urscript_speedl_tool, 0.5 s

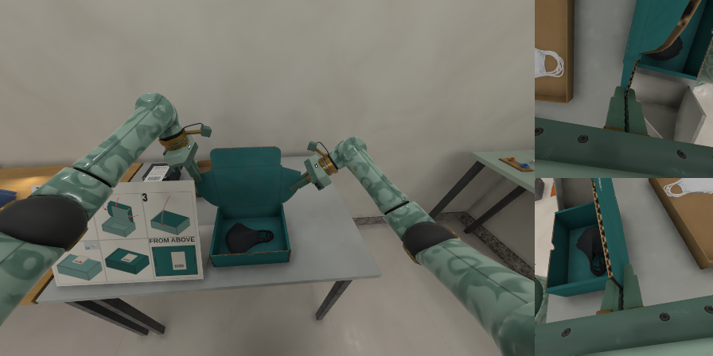R 87 418 450, -76 64 -5, -7 0 100, 2. L -217 359 429, 21 98 2, 7 0 -100, 2. Base. Head -12 40. Camera 1338, 0 64 77, 100 0 0

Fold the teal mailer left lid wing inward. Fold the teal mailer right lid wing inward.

speedl(in_tool([-0.038, -0.024, -0.043, -0.48, 0.00, 0.40]), a=5) # right
rq_move(255) # right
speedl(in_tool([0.065, 0.028, 0.014, 0.13, 0.01, -0.60]), a=5) # left
rq_move(255) # left
set_base([0.000, 0.000, 0.000])
set_head([0.00, 0.00])
